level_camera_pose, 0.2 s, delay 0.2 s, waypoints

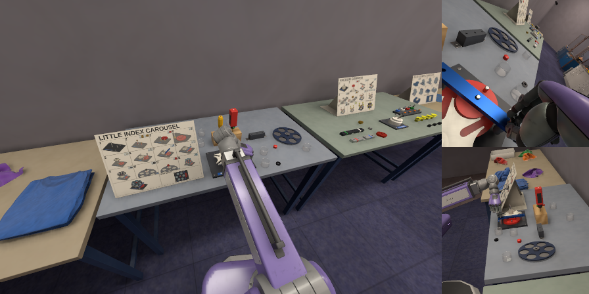R 120 572 535, 4 100 0, 96 -4 28, 4, tips 15 40 121, 24 61 122, 6 57 123, -8 30 71, -17 31 62. Base. Camera 644, 0 67 74, 100 0 0
R530643384504600500596496528004t500500500i500500500m500500500r500500500l500500500 B500500500

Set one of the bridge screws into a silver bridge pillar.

R530643384504600500596496528007t500498500i500499500m500501500r500500499l500500501
